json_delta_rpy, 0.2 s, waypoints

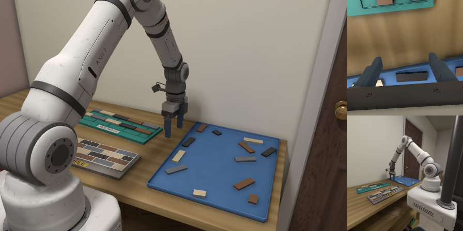R 627 -38 49, 0 0 -100, 99 -11 0, 79. Base. Camera -263 -399 549, 84 34 -42, 39 -92 4

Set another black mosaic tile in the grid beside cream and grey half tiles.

{"arm": {"position": {"x": 2.8, "y": -42.9, "z": -2.3}, "rotation": {"roll": -0.4, "pitch": 0.1, "yaw": -0.3}, "grip": 0.74}, "base": {"forward": -0.1, "left": 0.0, "turn_left": 0.0}}
